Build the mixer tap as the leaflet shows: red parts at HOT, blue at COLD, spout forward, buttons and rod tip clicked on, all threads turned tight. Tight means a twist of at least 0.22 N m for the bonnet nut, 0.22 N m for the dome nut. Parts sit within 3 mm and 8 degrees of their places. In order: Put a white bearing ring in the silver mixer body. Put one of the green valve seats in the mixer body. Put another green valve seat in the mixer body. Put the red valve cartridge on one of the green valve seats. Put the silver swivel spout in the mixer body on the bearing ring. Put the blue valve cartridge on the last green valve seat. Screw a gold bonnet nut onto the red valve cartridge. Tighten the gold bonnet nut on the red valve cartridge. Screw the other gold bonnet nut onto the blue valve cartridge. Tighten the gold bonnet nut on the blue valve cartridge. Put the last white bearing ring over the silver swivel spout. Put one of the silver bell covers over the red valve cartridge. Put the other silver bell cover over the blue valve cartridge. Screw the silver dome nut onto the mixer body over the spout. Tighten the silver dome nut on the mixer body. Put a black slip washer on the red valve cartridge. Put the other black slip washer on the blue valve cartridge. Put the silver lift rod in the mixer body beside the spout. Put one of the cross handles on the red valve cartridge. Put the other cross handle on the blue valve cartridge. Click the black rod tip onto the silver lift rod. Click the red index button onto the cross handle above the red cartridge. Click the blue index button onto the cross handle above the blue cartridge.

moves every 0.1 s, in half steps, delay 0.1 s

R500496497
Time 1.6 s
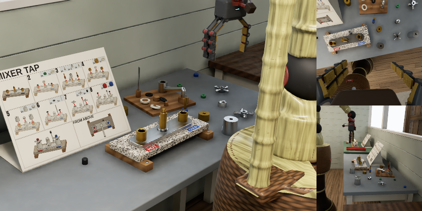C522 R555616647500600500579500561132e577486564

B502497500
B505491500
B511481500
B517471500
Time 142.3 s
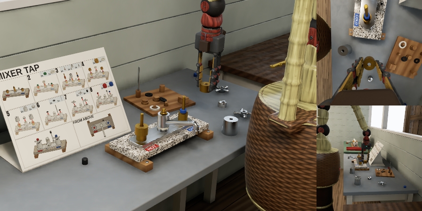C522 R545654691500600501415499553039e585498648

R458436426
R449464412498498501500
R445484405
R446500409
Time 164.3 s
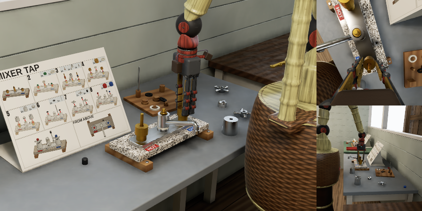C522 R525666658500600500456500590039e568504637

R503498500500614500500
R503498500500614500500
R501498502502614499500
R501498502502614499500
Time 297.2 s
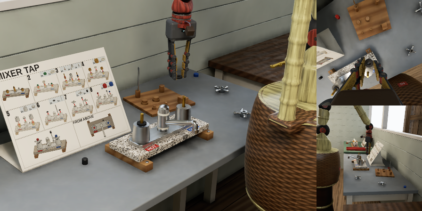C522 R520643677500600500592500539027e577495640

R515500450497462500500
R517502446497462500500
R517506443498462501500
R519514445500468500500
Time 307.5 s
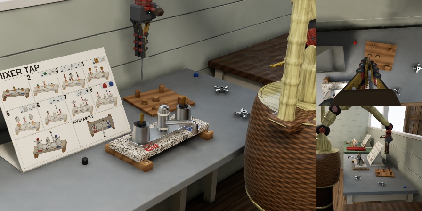C522 R488639716499600501567500574004e557513662

R534492395
R537496395
R537496395
R537496395
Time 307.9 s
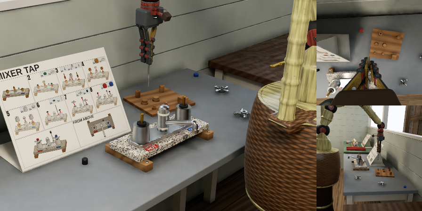C522 R494638695500600501567499574004e563504650

R534496395
R535500396
R534502398
R533506406
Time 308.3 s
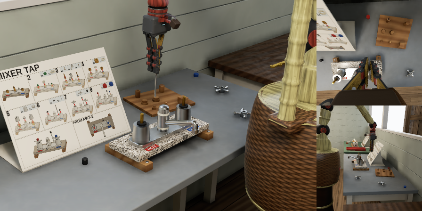C522 R501638673500600501567499574004e569498639

R528510419
R522516442
R514522461
R509520482
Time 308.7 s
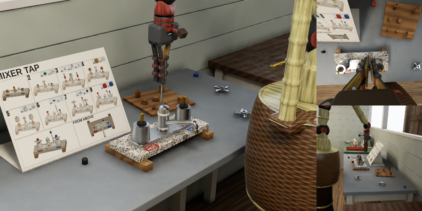C522 R506641658500600501567499574004e572495631

R503514495
hold
hold
hold
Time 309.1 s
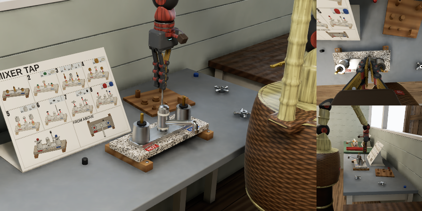C522 R506644657500600500567500574004e570496631

hold
hold
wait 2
R504504499
R506510498
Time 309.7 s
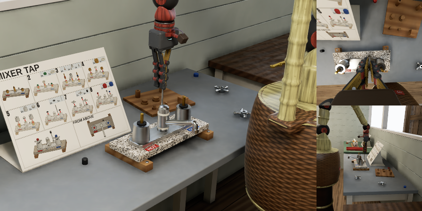C522 R506644656500600500567500574004e570496631

R504514499
R503510500
R503508500
R503506500
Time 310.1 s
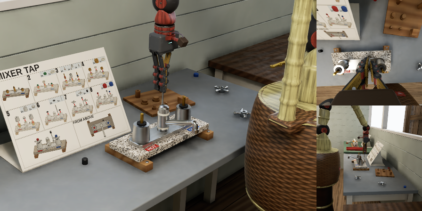C522 R506647656500600500567500574004e569498632

R504504499
hold
hold
hold
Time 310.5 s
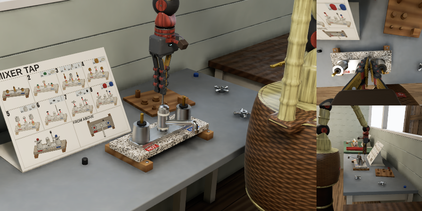C522 R506649656500600500567500574004e568498632

R502506499
R502516499
R503522500
R503520500
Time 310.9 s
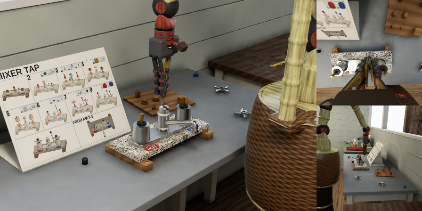C522 R506651656500600500567500574004e567499633

R503514500
R504510499
hold
hold
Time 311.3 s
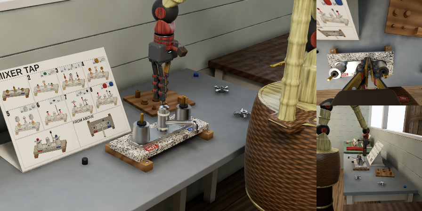C522 R506655656500600500567500574004e564501633

R503498500500500500514
hold
hold
hold
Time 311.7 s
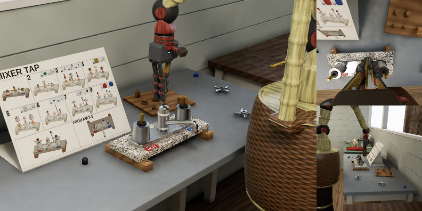C522 R506655656500600500567500574006e564501634

hold
hold
hold
hold
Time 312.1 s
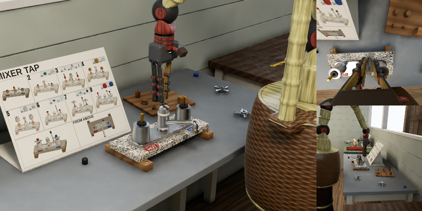C522 R506655656500600500567500574020e564502634

hold
R503476500500500500540
R506452500500500500540
R514428507500496500540
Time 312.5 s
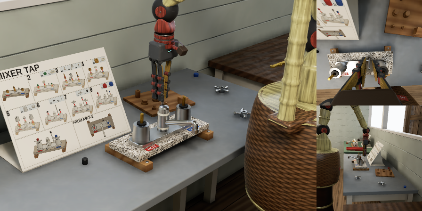C522 R506652656500600500567500574020e565501633

R529420515500494500540
R554434533500492500540
R580458548500488500540
R595480556499484498540
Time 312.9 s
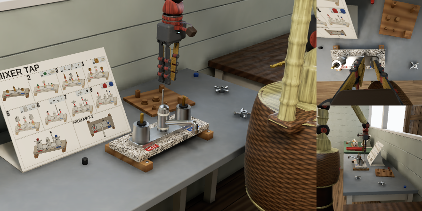C522 R514639661500600500563500577034e577493631

R597490559499484498540
R599496558500482497540
R599498558502480499532
R599498558502480499500
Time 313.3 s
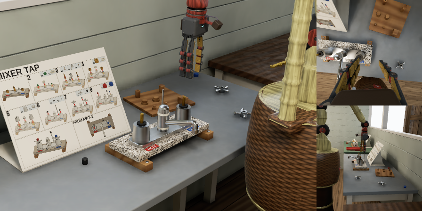C522 R533637673499600499553501585070e588490633

R599498558502480499500
R599498558503478497500
R599498558503478497500
R599500558502478499500
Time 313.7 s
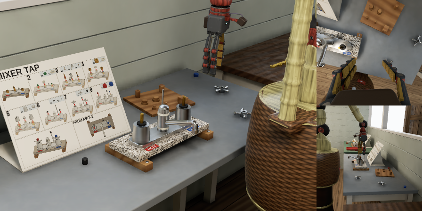C522 R553637684499600500540501592088e597488634

R597504559502478499500
R596518557503480497500
R591536554502480496500
R576560546502480496500
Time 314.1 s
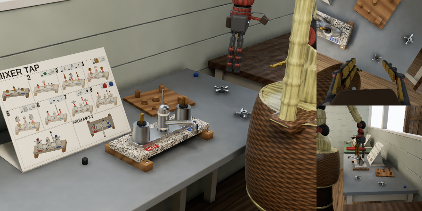C522 R573640696499600500526501597088e603488638

R560582536502482499500
R541598520502482499500
R523604509503484497500
R511602501503486497500
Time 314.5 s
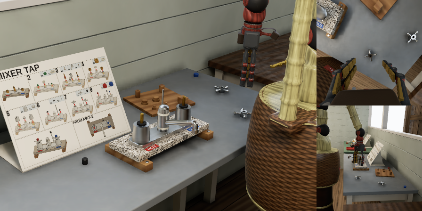C522 R583657703499600499513501599088e602496654

R504592499503490500500
R503576497503494500500
R502558496503496500500
R500538497
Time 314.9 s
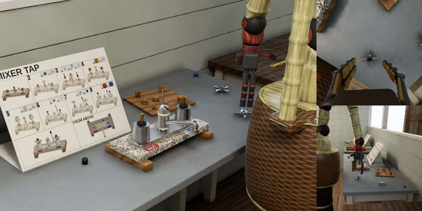C522 R584675703500600499507501600088e597507668

R500520497
R502508499
hold
hold
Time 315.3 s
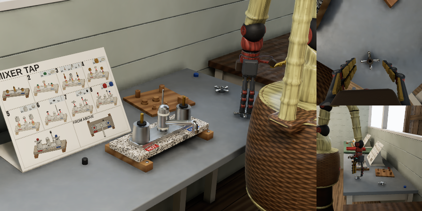C522 R584680703500600500506500600088e596512672

hold
hold
hold
R499498498
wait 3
R500512500500494500500
R501526502500488500500
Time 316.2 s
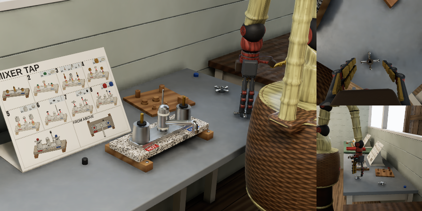C522 R584680703500600500506500600088e595512672

R501532502500490500500
R501526502
R502518499
R502512496
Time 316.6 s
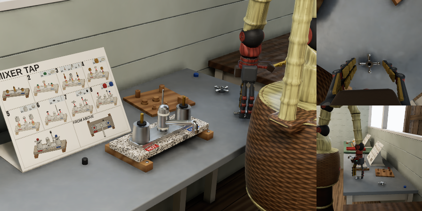C522 R583686704500600500500500600088e594517676

hold
R502500499
hold
hold
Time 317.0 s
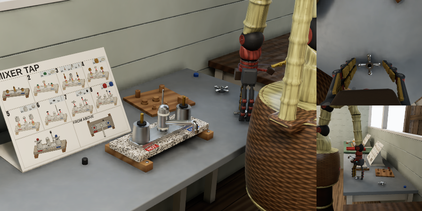C522 R584688703500600500500500600088e593518677

R500496500500500500460
R502496499500500500460
R500496497500500500460
R500498497
R500498500500500500460
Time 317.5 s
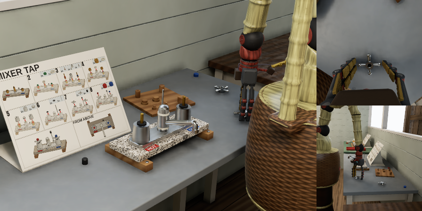C522 R584688703500600500500500600085e593518677

R502498499500500500460
R502496499500500500490
R502496499500500500490
R502498499500500500490
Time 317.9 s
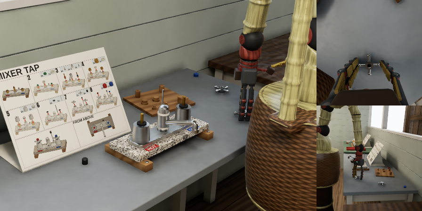C522 R584688703500600500500500600073e593518677

hold
hold
hold
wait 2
R500476497
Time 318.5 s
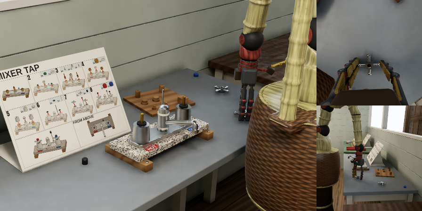C522 R584688704500600500500500600072e593518677

R502450499500502500500
R500418500501506502500
R500400497500508500500
R499388498500510500500
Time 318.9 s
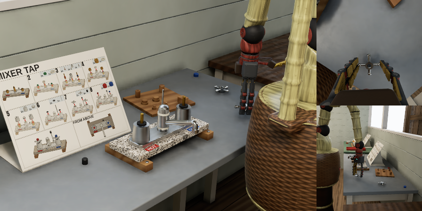C522 R584679703500600500502500600072e596511671

R493386495499512498500
R481390484497514500500
R467398470497516500500
R450416453499516498500
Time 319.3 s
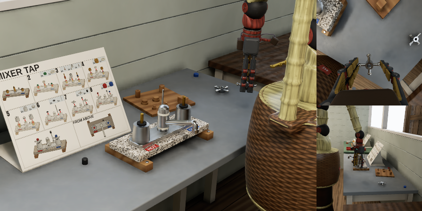C522 R582657702500600501510499599072e601497654

R435434439500516500500
R423460429498516501500
R417478424497518503500
R415492422497518503500
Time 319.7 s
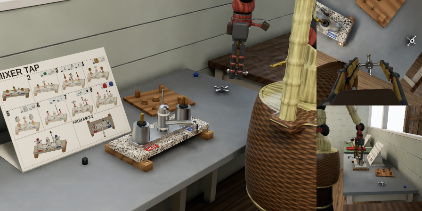C522 R570643691501600502522498598072e601489639

R417496424497518503500
R418498422497518503500
R417498421498520501500
R417498421498520501500
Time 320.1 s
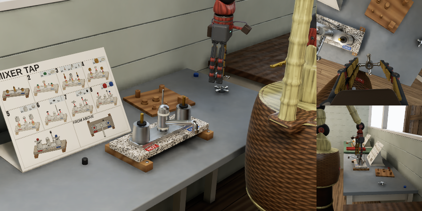C522 R552642675501600501535499594072e596489633

R415496422497518503500
R415496422497518503500
R418498422497518503500
R417498421498518504500
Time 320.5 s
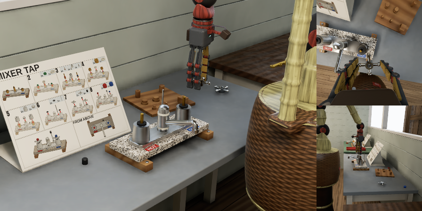C522 R534642659501600501547498588072e588490629

R417498421498516504500
R417498421497516503500
R418498422497514503500
R415500422498514501500
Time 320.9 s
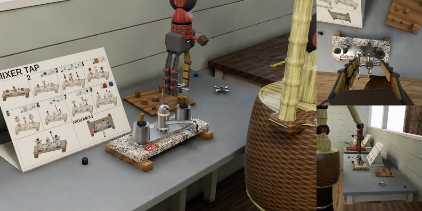C522 R517642643501600501557499582072e579492624

R417500424498512501500
R422504427498510501500
R431510435497508503500
R452518449497506503500
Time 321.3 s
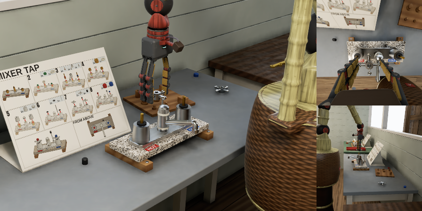C522 R500643628501600501564498577072e568496619

R466524466
R483522483500502503500
R496516493
R503506497
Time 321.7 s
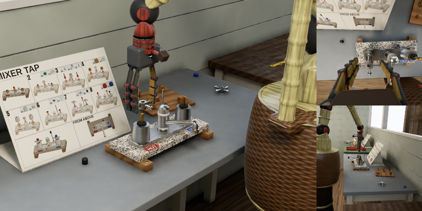C522 R491648621500600500567499575072e561500616

hold
hold
hold
hold
hold
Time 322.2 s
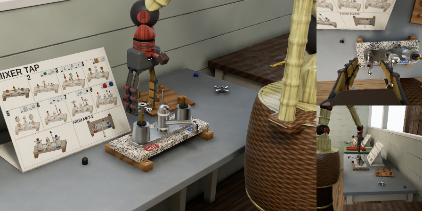C522 R491649621500600500567500574072e560501616

hold
hold
R506496500
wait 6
R503500500
R503506500
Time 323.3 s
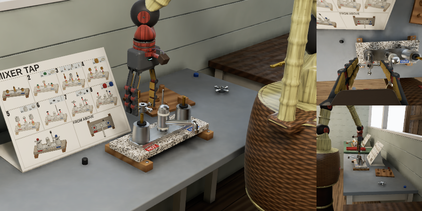C522 R492649621500600500567500574072e560501616

R503510500
R502508499
R502506499
R504506499
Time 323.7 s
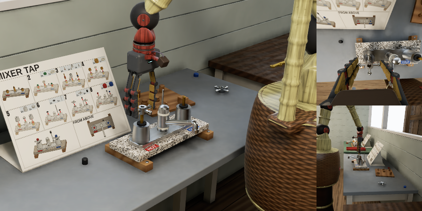C522 R492651621500600500567500574072e559502616

R504504499
hold
hold
R503496500
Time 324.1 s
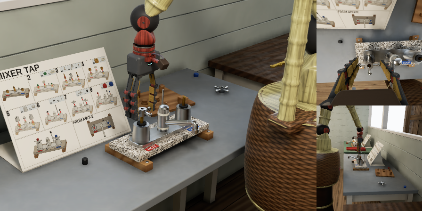C522 R492653621500600501567500574072e558502616

R503498500
R503508500
R503518500
R503522500
R504520499
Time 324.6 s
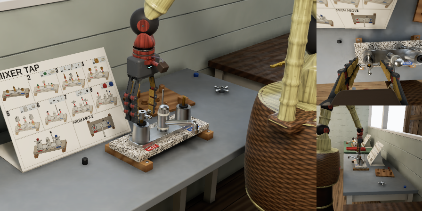C522 R491656621500600500567500574072e556504616

R504516499
R504510499
hold
hold
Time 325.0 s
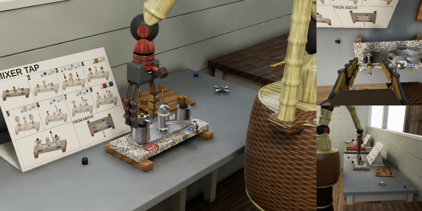C522 R491659621500600500567500574072e554506616

R503498500500502500511
hold
hold
hold
hold
